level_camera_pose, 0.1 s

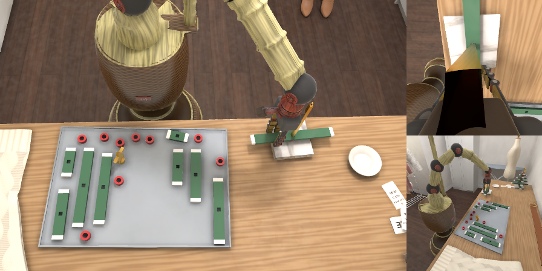R 275 1024 491, 0 100 0, 12 0 -99, 39. Base. Camera 1080, 3 90 43, 100 -4 0
R569756373500600500512500401039 B500500500

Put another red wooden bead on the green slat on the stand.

R569756373500600499512499401043
